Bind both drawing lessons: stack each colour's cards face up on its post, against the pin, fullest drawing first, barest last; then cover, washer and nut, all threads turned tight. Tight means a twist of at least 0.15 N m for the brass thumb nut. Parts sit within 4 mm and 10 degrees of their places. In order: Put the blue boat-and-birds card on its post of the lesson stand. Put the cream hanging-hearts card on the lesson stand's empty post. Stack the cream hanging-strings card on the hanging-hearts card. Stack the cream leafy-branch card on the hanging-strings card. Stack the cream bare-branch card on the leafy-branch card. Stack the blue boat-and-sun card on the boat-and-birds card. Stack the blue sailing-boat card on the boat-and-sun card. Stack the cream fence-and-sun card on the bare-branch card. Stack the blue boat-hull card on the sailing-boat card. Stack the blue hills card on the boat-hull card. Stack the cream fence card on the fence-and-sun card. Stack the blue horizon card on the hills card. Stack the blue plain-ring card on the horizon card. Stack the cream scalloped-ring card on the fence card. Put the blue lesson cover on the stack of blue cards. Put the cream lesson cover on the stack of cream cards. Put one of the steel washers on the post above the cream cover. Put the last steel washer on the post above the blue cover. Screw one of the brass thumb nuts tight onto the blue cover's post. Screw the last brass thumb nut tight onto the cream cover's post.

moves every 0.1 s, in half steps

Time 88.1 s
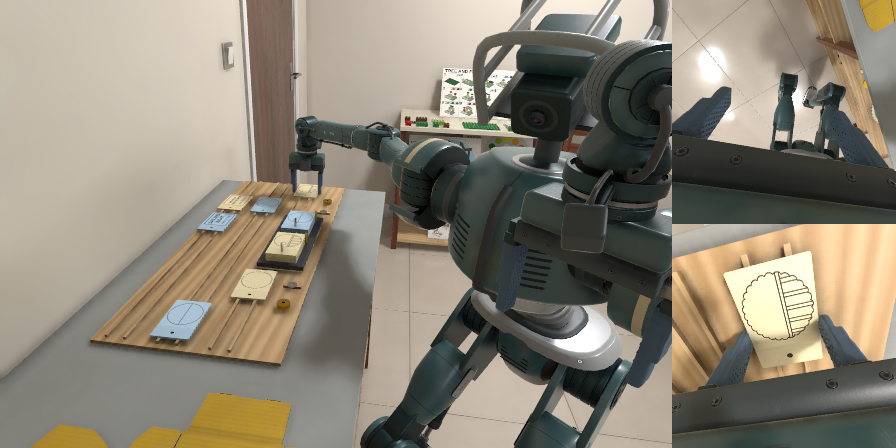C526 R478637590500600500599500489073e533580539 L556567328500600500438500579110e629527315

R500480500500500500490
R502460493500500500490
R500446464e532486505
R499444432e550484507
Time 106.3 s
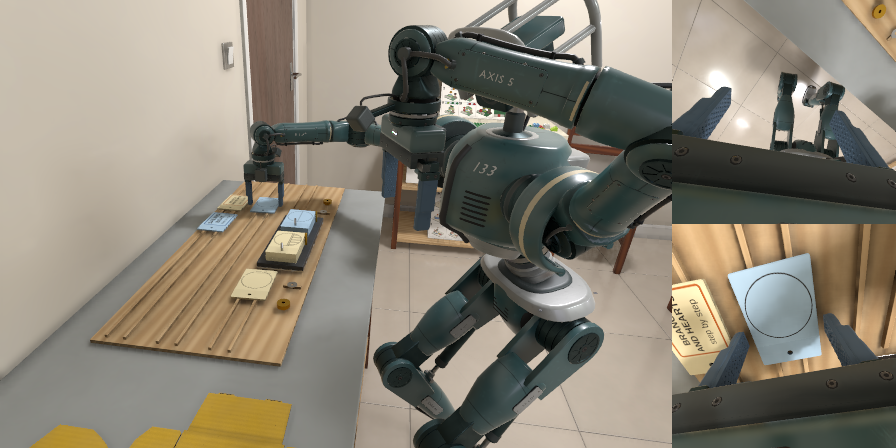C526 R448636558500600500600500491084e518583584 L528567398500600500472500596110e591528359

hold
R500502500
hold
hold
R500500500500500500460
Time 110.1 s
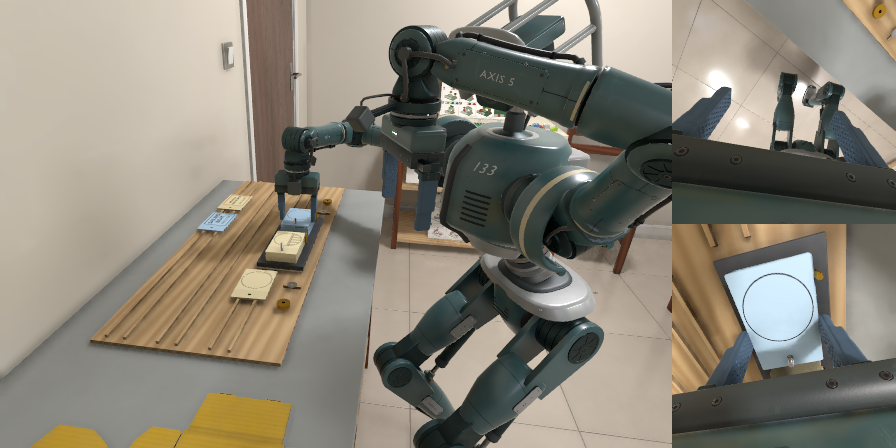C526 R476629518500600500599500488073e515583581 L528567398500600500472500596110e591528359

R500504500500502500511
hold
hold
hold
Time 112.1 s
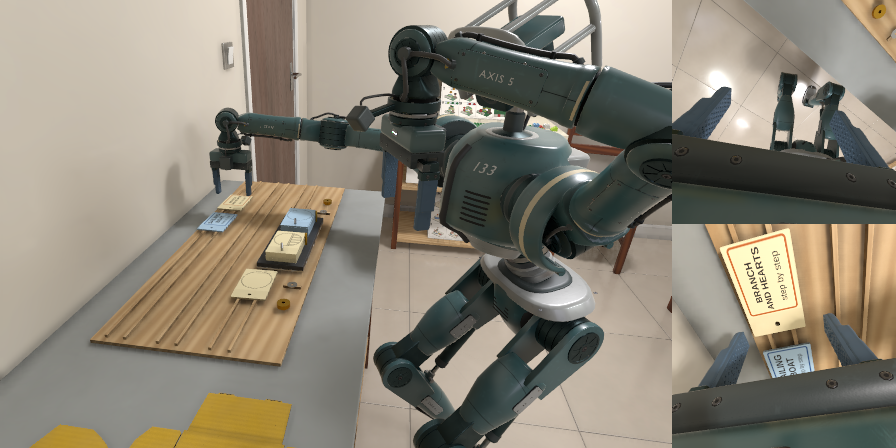C526 R424627556501600499599499486084e499579558 L528567398500600500472500596110e591528359

R480524514
R489516506
R496506501501500502500
hold
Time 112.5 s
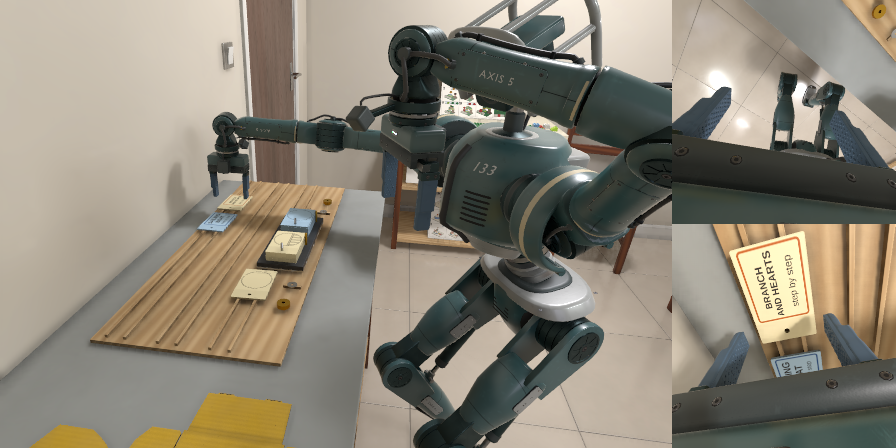C526 R422630557500600500599500486084e497579554 L528567398500600500472500596110e591528359

hold
hold
hold
R498500501
hold
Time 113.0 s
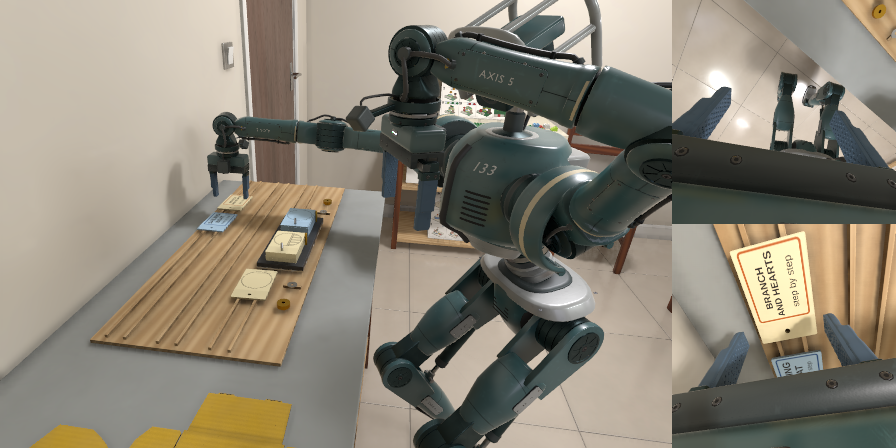C526 R422630557500600500599500486084e497579554 L528567398500600500472500596110e591528359

R499500498
hold
hold
R501500497
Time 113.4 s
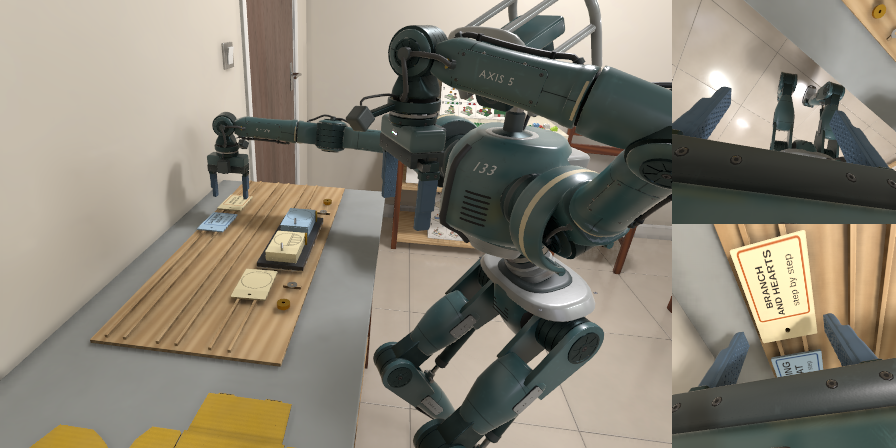C526 R422630557500600500599500486084e497579554 L528567398500600500472500596110e591528359

R506494483
R514490463
R523488436
R531492412500498500500
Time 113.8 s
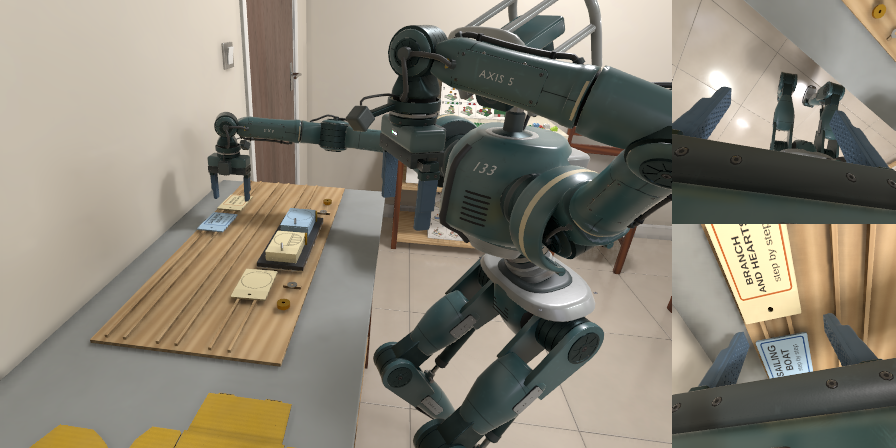C526 R426628546500600500599500486084e499580558 L528567398500600500472500596110e591528359

R537494399
R539496396e501500504
R538496394499500498500
R538498394499498498500
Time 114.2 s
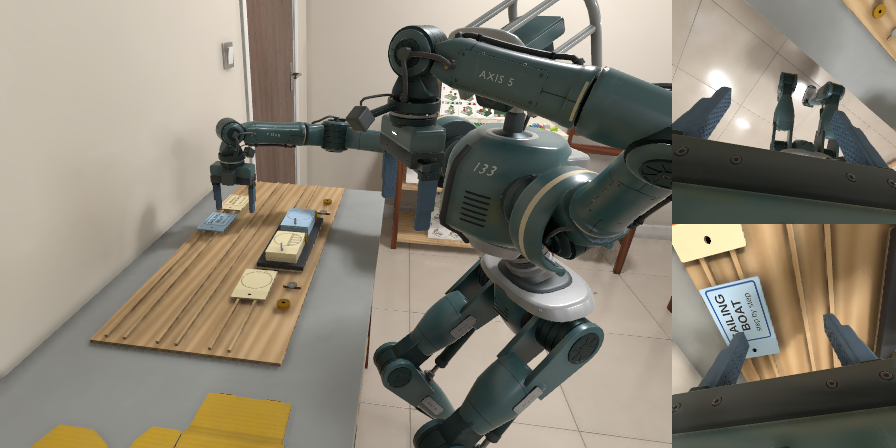C526 R433627524499600500599501487084e500581560 L528567398500600500472500596110e591528359

R538498394
R538500394
R538500394
R538500394499498498500
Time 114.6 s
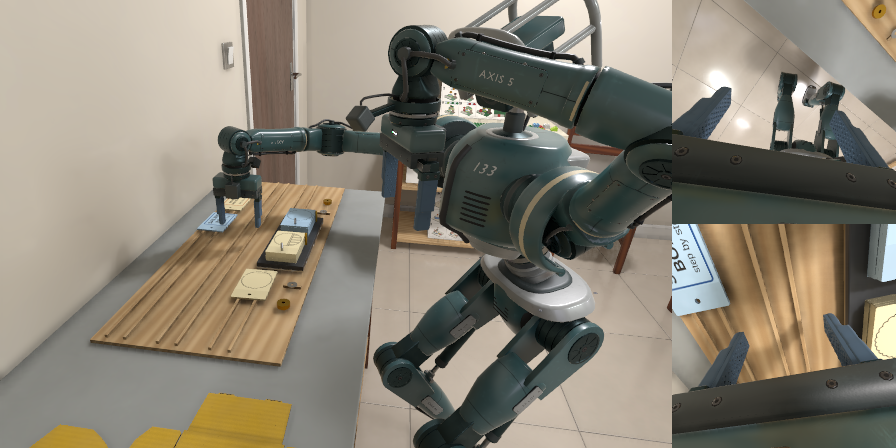C526 R441627504499600500599501487084e497582553 L528567398500600500472500596110e591528359

R539500396
R539500396500498500500
R539502396
R538502394
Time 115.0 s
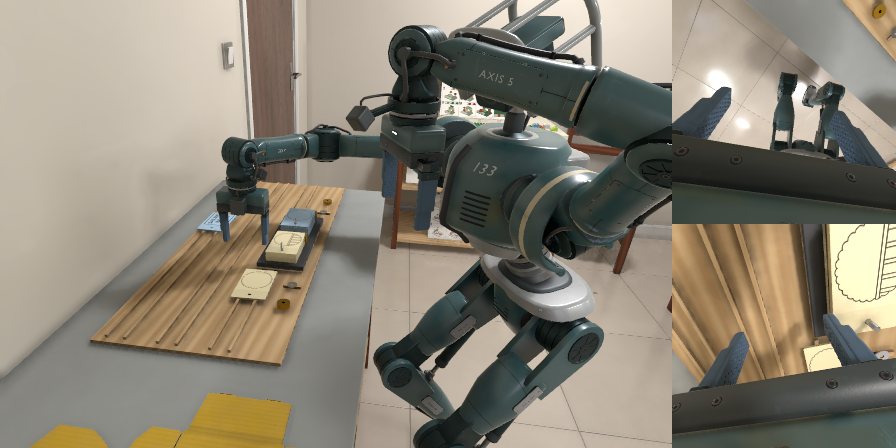C526 R450627478500600500599500489084e493582540 L528567398500600500472500596110e591528359

R536502395
R535502398500498500500
R534504402
R531506412
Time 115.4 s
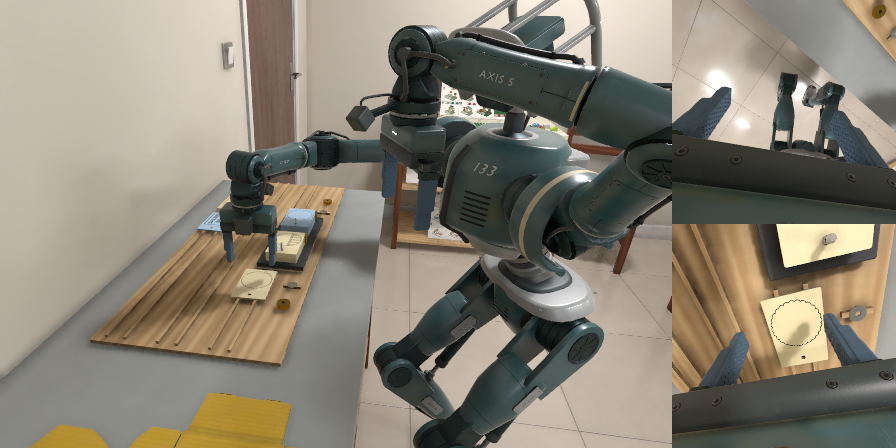C526 R457628457500600501599500490084e492582524 L528567398500600500472500596110e591528359

R523510436
R513512461
R506510483
hold
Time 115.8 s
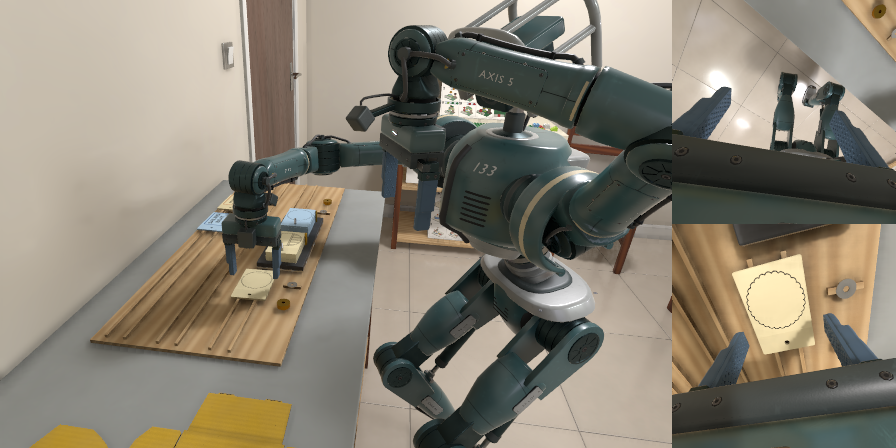C526 R460630449500600500599500489084e493583516 L528567398500600500472500596110e591528359

hold
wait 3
R497510499
R494520500
R493528498500498500500
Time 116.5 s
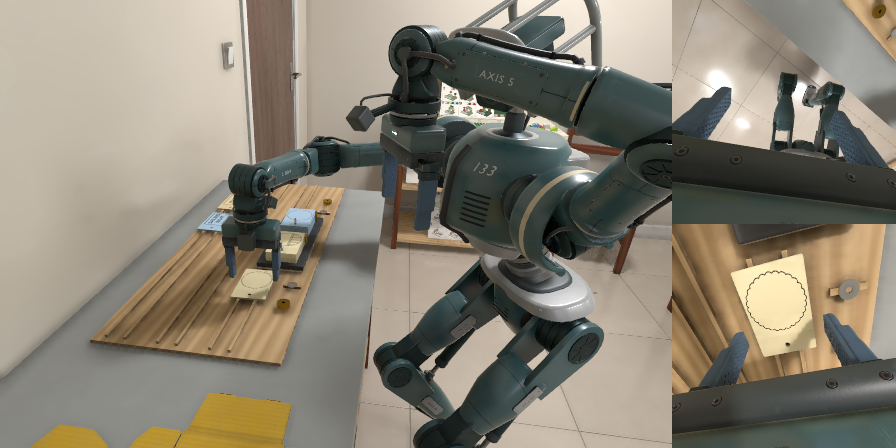C526 R459632449500600500599500490084e493584516 L528567398500600500472500596110e591528359

R495530498
R497526499
R498518501
R500508500
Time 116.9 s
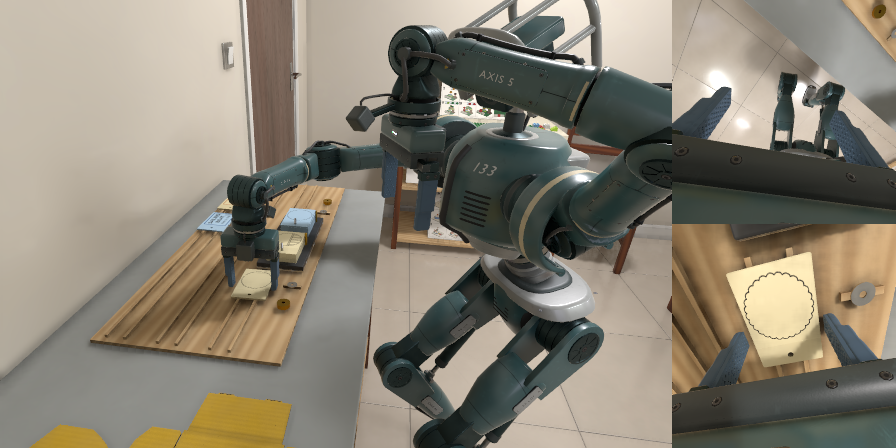C526 R459637449500600500600500490084e493586515 L528567398500600500472500596110e591528359

hold
hold
hold
R500500500500500500460
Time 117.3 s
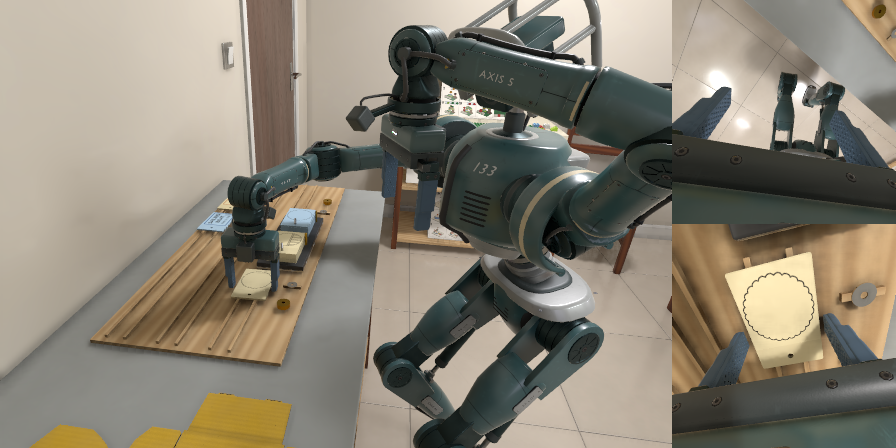C526 R459638449500600500600500490082e493586515 L528567398500600500472500596110e591528359

R500500500500500500460
R500500500500500500460
R500500500500500500490
R500490500500500500490
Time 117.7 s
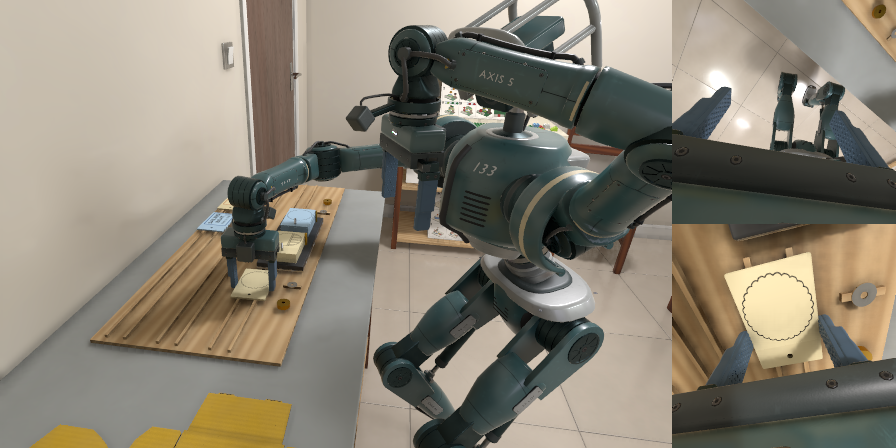C526 R459638449500600500600500490073e493586515 L528567398500600500472500596110e591528359

R500474500500500500490
R503450508
R508430523
R517430545
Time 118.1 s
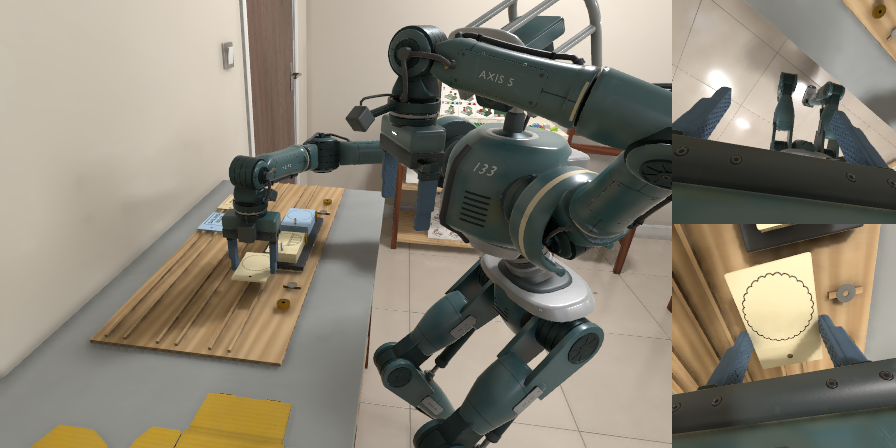C526 R460626452499600500600501491073e492582518 L528567398500600500472500596110e591528359

R526448569
R532470586499498498500
R535488596
R534500594
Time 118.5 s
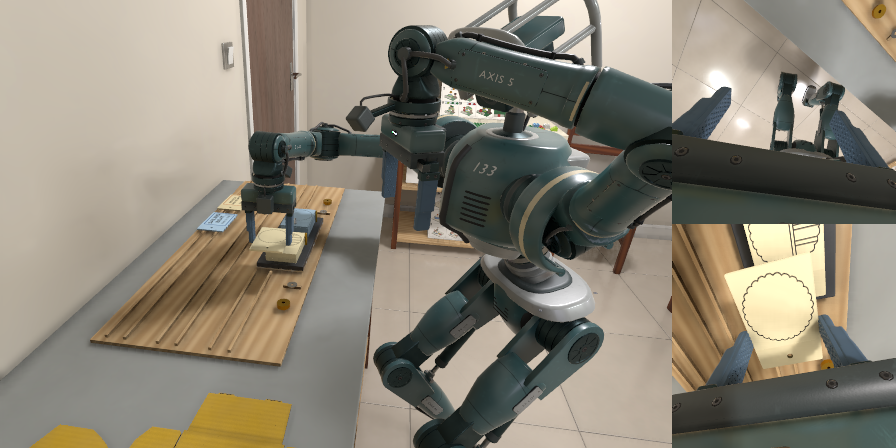C526 R467620470499600499600501491073e493580537 L528567398500600500472500596110e591528359

R532506586
R526512569
R516518543
R509518520
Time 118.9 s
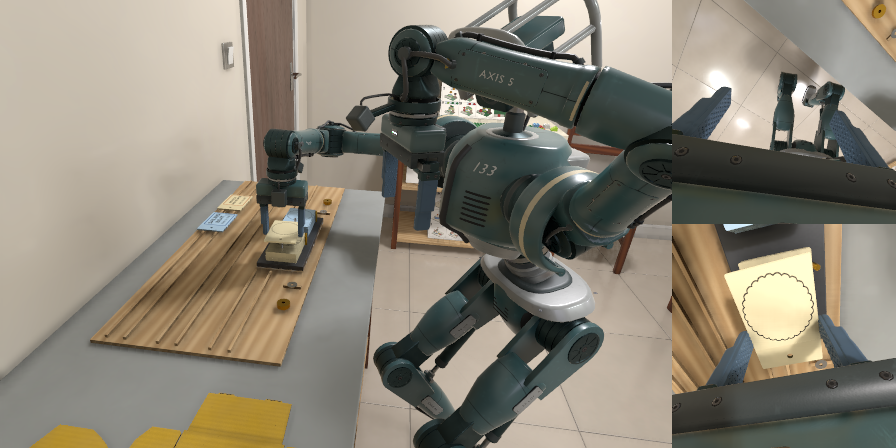C526 R471622483500600499600500491073e496582552 L528567398500600500472500596110e591528359

R505510507
R501502502
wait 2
R498500501
R498502501
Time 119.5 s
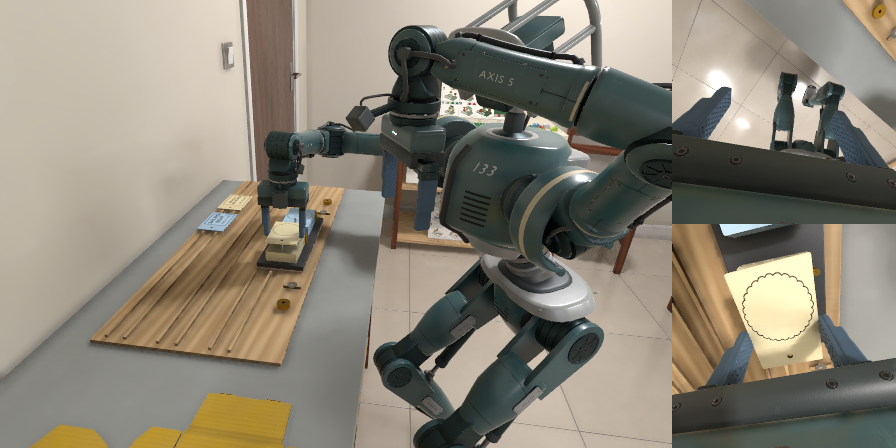C526 R472623483500600499600500491073e497583552 L528567398500600500472500596110e591528359

R498508501
R500514500
R500524500
R500530500
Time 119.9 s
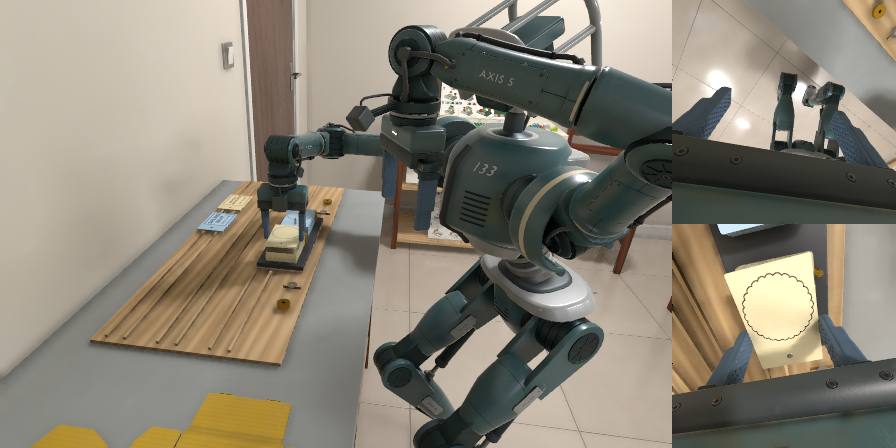C526 R471626483500600499600500491073e497584553 L528567398500600500472500596110e591528359

R501522502500504500500
R503510501500508500500
R502504499500508500500
hold
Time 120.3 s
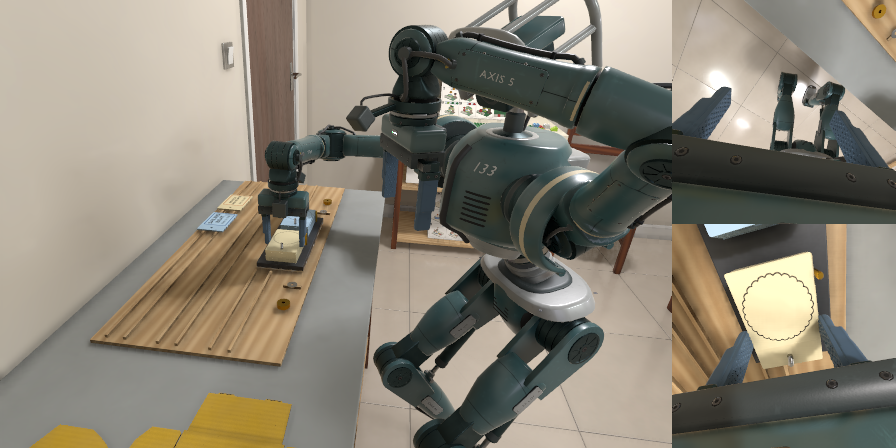C526 R472629483500600500599500488073e497585553 L528567398500600500472500596110e591528359

hold
R500504500500500500511
hold
hold
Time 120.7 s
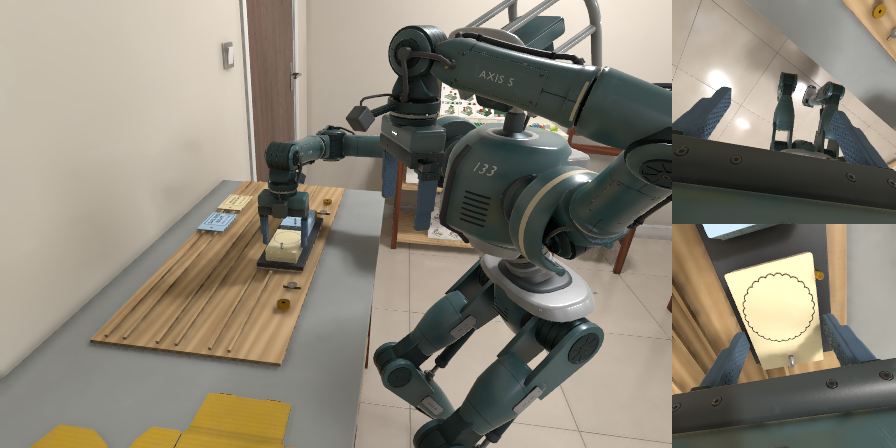C526 R472629483500600500599500487084e497586553 L528567398500600500472500596110e591528359

hold
R500496500
R497480503
R489466510
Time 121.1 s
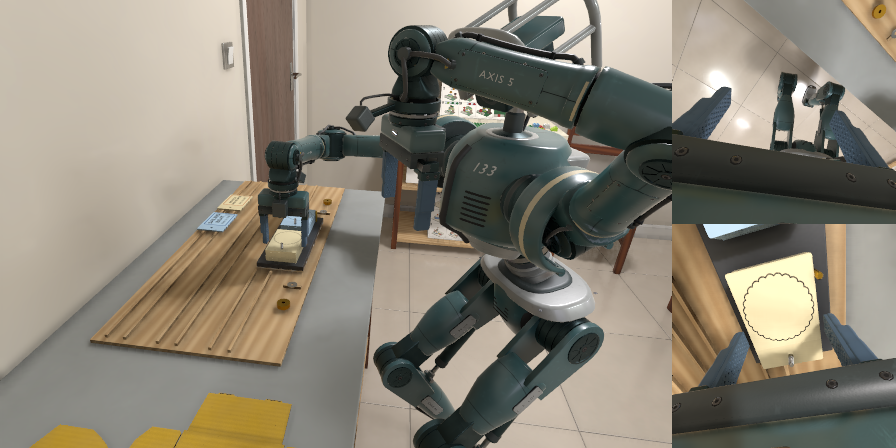C526 R472628484500600500599500487084e497585553 L528567398500600500472500596110e591528359

R465470532
R438482557
R424492573
R421496574
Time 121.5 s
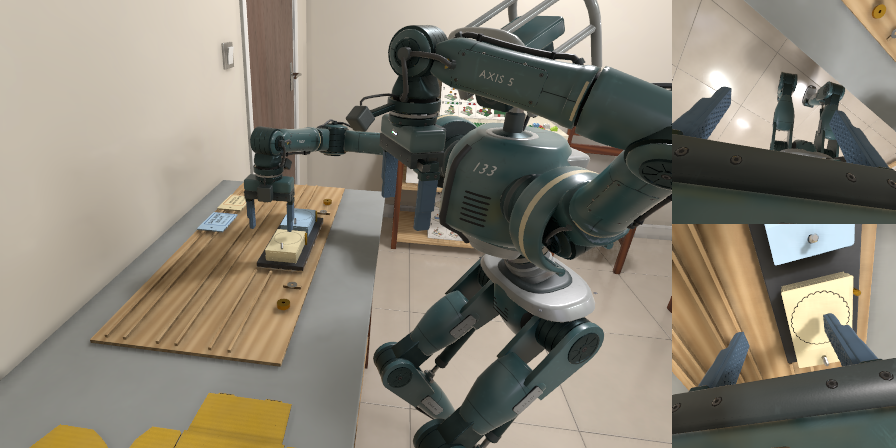C526 R460623494500600500599499487084e499582557 L528567398500600500472500596110e591528359

R419498575
R419500575
R419502575501502502500
R417504575
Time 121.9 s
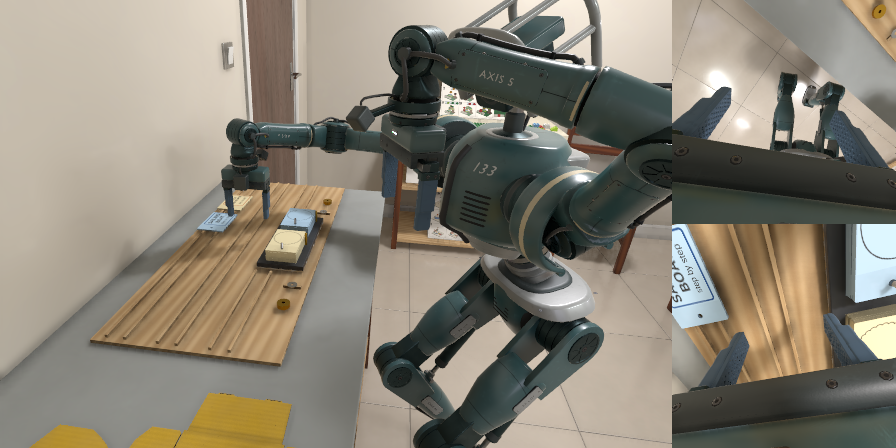C526 R443623511501600500599499487084e499581558 L528567398500600500472500596110e591528359

R419506575
R421508574
R427512567
R434516558
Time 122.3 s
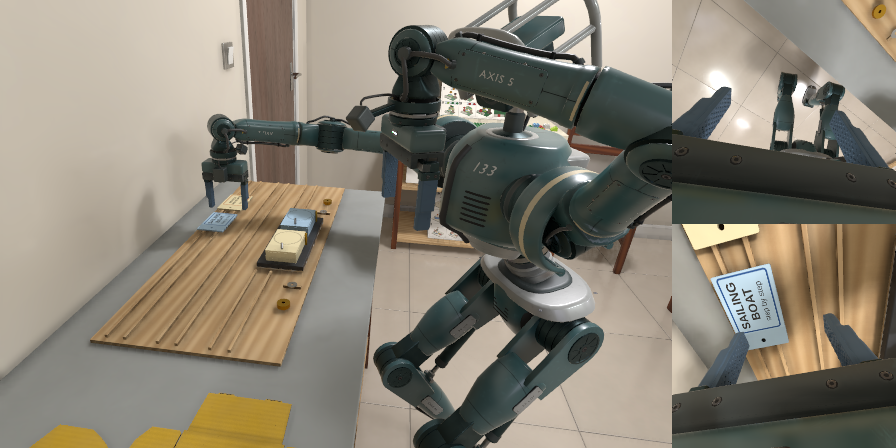C526 R426625527501600500599499486084e496579551 L528567398500600500472500596110e591528359

R453522541501500502500
R472526523
R485520512
hold
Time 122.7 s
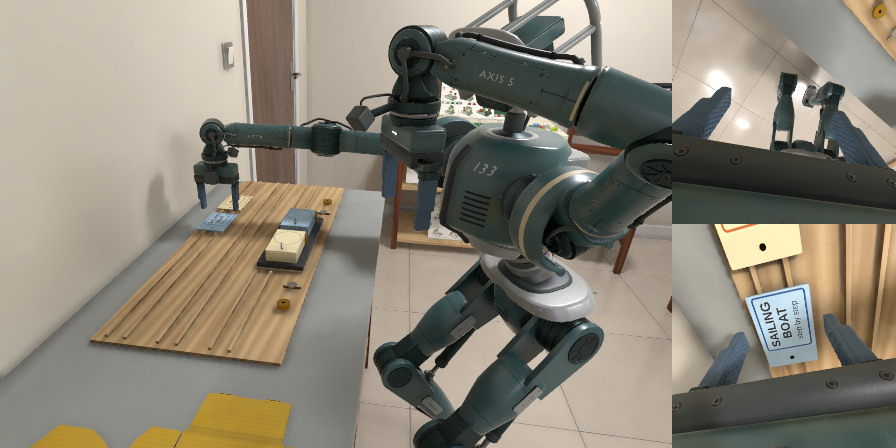C526 R420630534501600500599499486084e494579543 L528567398500600500472500596110e591528359

hold
hold
R499518496
R500536496500502500500
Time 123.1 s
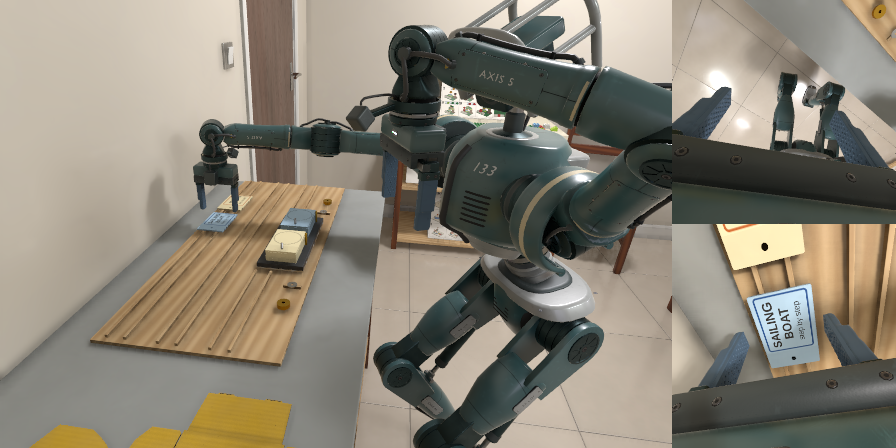C526 R419631533500600500599500486084e494580542 L528567398500600500472500596110e591528359

R500540496
R499530498
R499516498
R500506500
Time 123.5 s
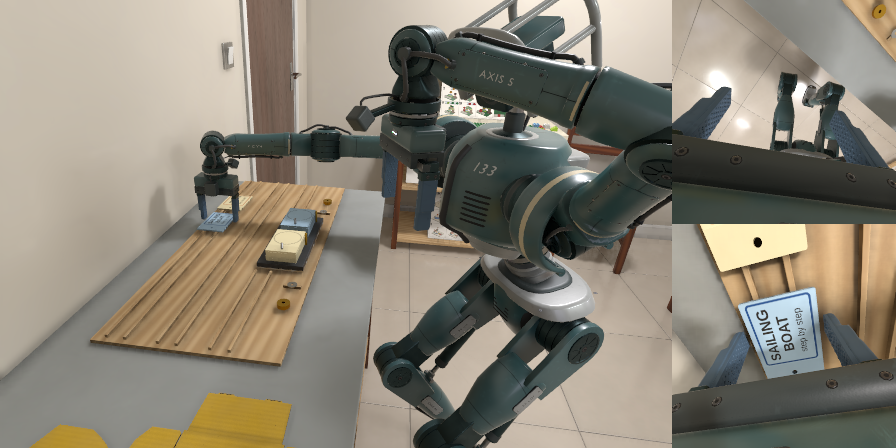C526 R419638533500600500599500486084e494583542 L528567398500600500472500596110e591528359

hold
hold
hold
R500500500501500502460
R500500500501500502460
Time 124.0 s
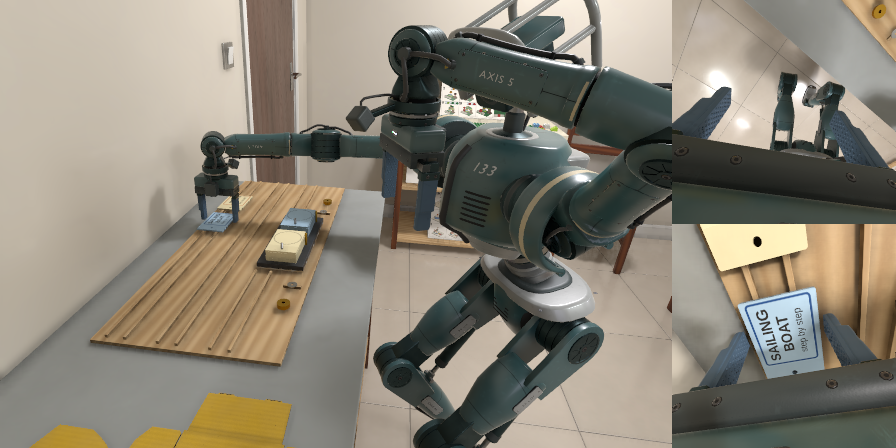C526 R419638533499600500599501486078e494583543 L528567398500600500472500596110e591528359

R500500500500500500460
R500500500500500500460
R500496500500500500490
R501480502500500500490
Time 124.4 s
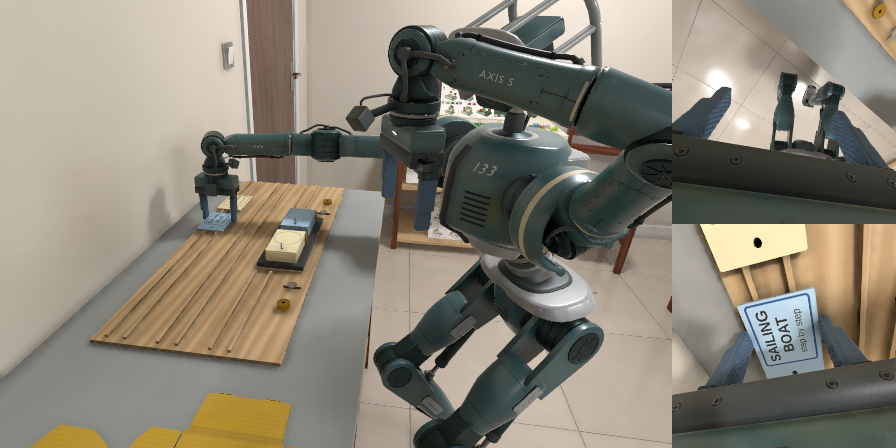C526 R419637533500600500599500485073e494583543 L528567398500600500472500596110e591528359

R504460499500500500490
R524450495
R547448494499498498500
R566454493
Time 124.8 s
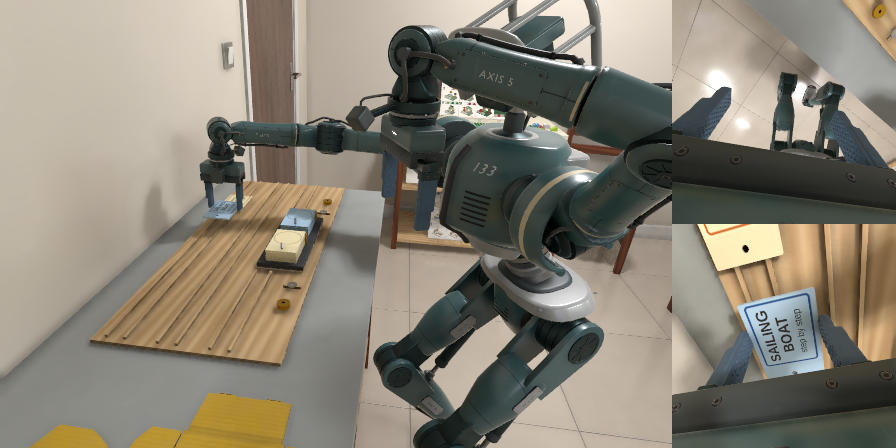C526 R426627532499600500599501486072e496580552 L528567398500600500472500596110e591528359

R585464488499498498500
R601476486499496498500
R610486487499496498500
R612492486499496498500
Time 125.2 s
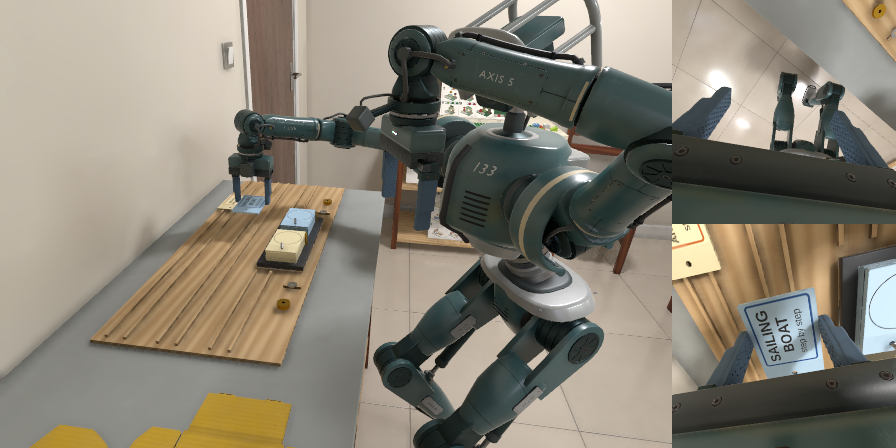C526 R447622529499600500599501489072e506581570 L528567398500600500472500596110e591528359

R613498484
R611500483499498496500
R605502485499496496500
R588506489
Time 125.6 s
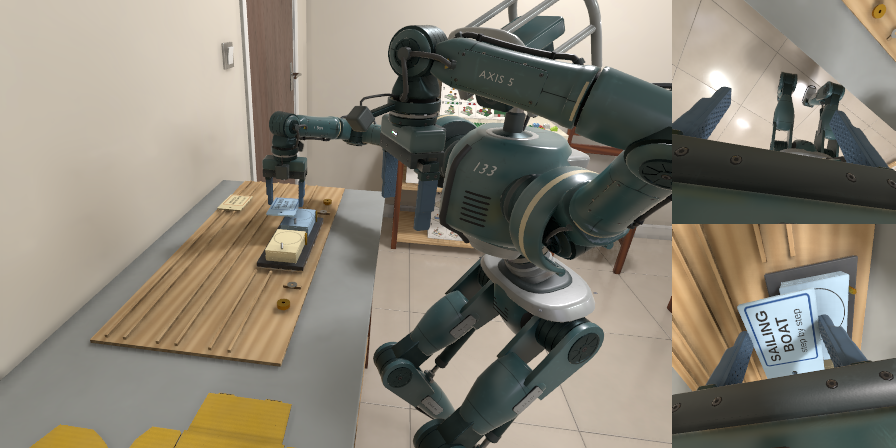C526 R470621526499600500600501491072e515582581 L528567398500600500472500596110e591528359

R563510492
R534512494
R514506497
R504502499
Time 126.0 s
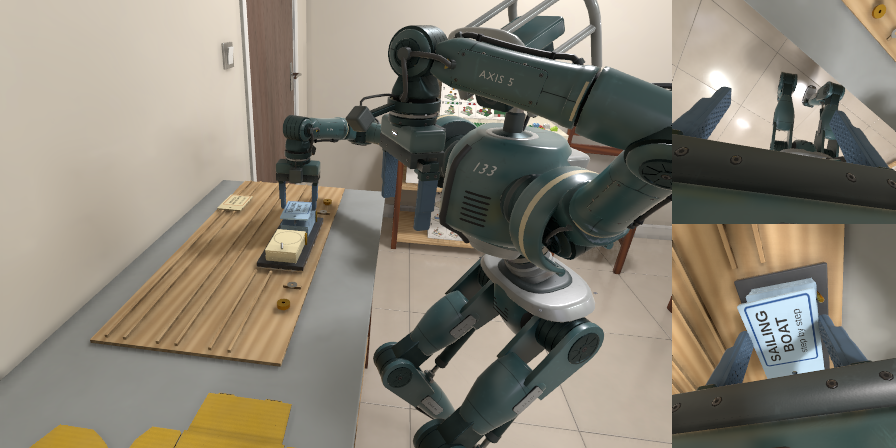C526 R476623525500600500600500491072e519582585 L528567398500600500472500596110e591528359

hold
hold
R501502502
hold
R501506502
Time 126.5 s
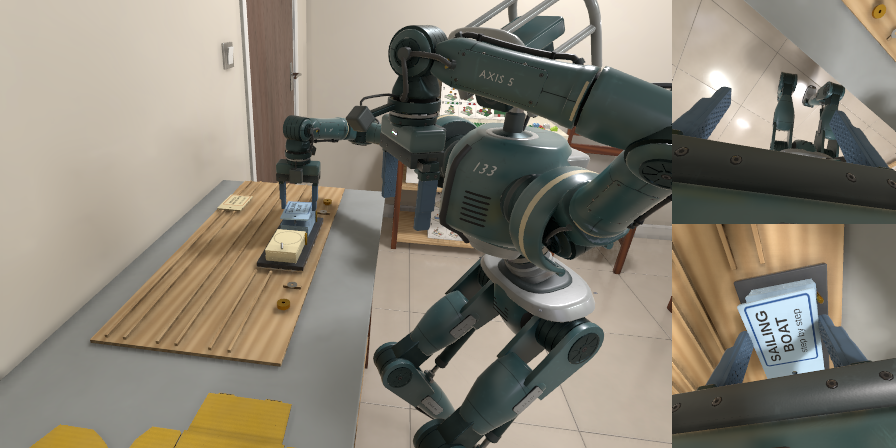C526 R476623525500600500600500491072e519582585 L528567398500600500472500596110e591528359

R502512499
R500520500
R500524500
R502518499500504500500
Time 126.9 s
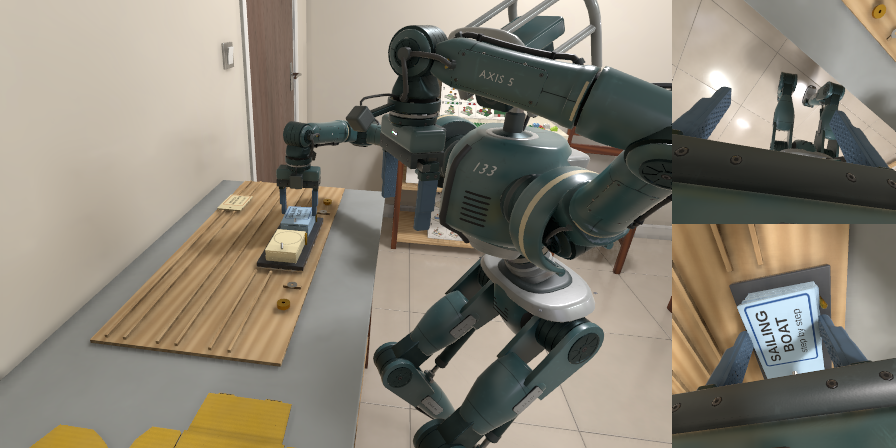C526 R477628525500600500600500491073e520583585 L528567398500600500472500596110e591528359

R506508498500508500500
R504504499500508500500
Re500492500
hold
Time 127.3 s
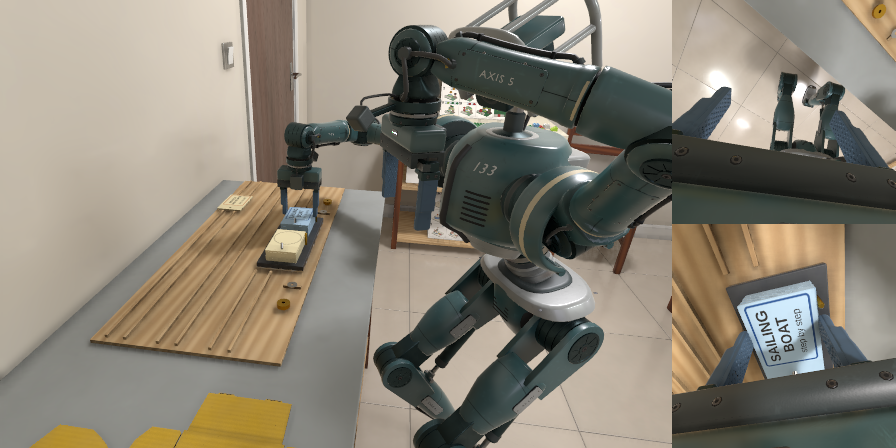C526 R477628525500600500599500487072e520583585 L528567398500600500472500596110e591528359

hold
R500504500500500500511
hold
hold
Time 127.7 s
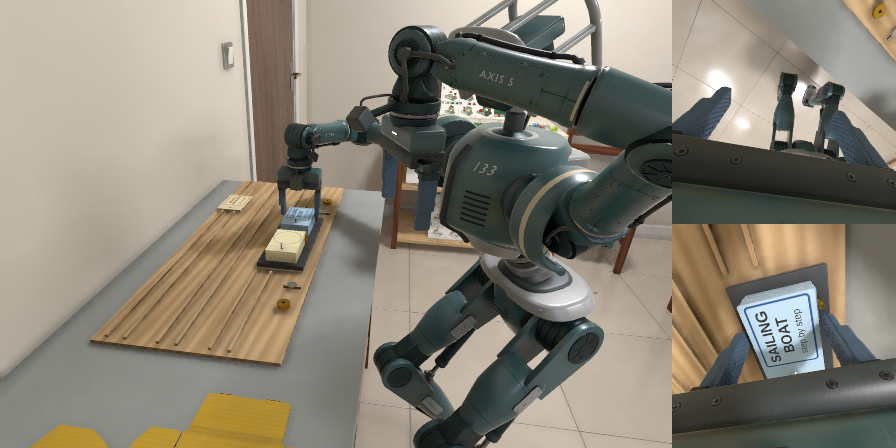C526 R477628525500600500599500487084e520582585 L528567398500600500472500596110e591528359

hold
R500496500
R501482502
R493468505
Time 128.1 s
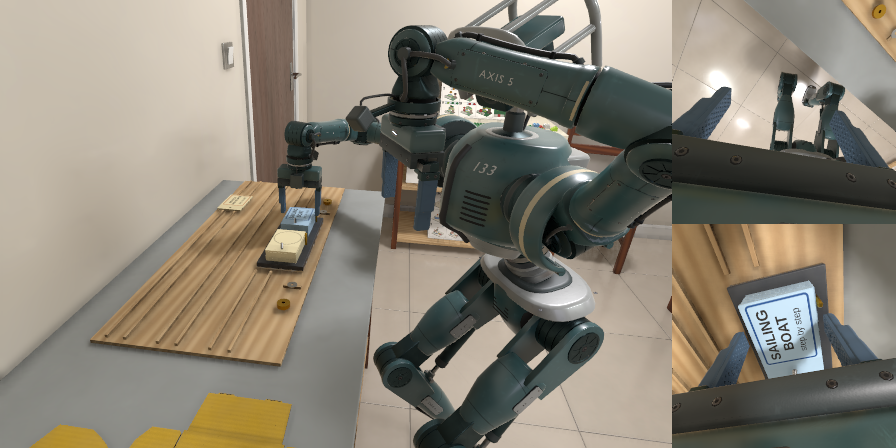C526 R477626525500600500599500487083e520582585 L528567398500600500472500596110e591528359

R465470519
R435480537
R418490545
R414496549
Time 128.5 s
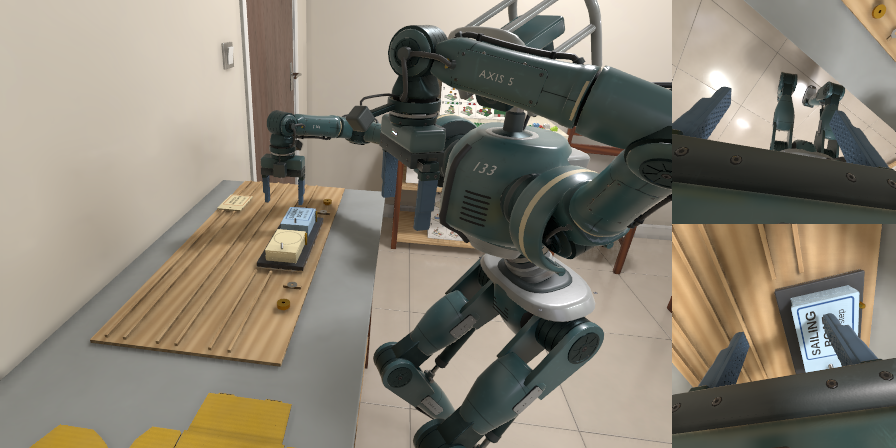C526 R463622533500600500599500487083e518581583 L528567398500600500472500596110e591528359

R412498549
R410500552
R410502550
R410504550501502502500
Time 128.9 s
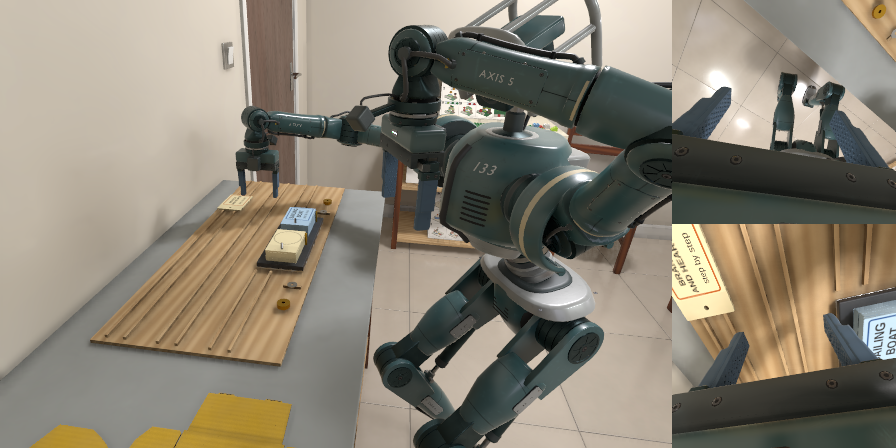C526 R447622543501600500599499487083e511581577 L528567398500600500472500596110e591528359

R410508550
R412512549
R422516543
R435520537501500504500
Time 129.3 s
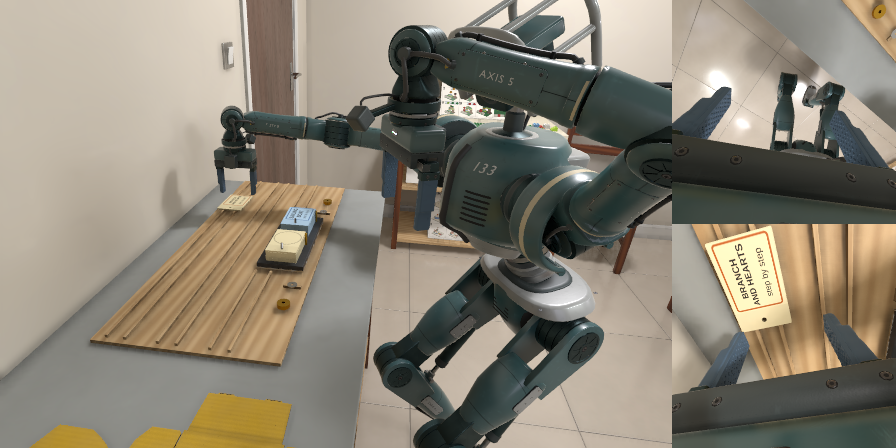C526 R427625554501600499599499486083e502580564 L528567398500600500472500596110e591528359

R452524526
R473528514
R488522507
hold
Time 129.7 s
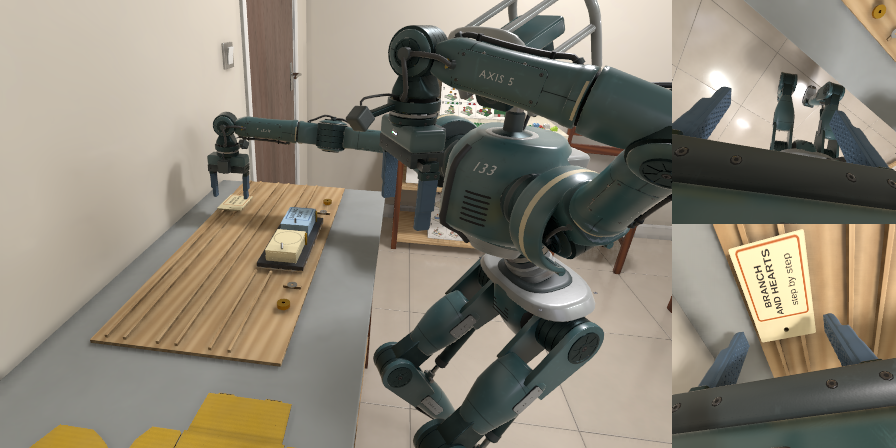C526 R422630557500600500599500486083e497579554 L528567398500600500472500596110e591528359

R498502501
hold
hold
R500510500
R499528498500502500500
